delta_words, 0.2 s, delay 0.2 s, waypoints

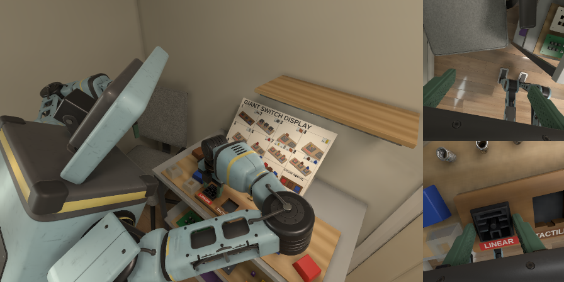R 32 605 492, 1 100 0, 74 -1 -68, 57. L -362 536 772, 0 100 0, 74 0 -67, 110. Base. Camera 658, 3 60 80, 100 -5 0

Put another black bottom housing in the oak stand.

R left 12 up 20 away 75 tipaway 0 open 6 L right 0 B500500500
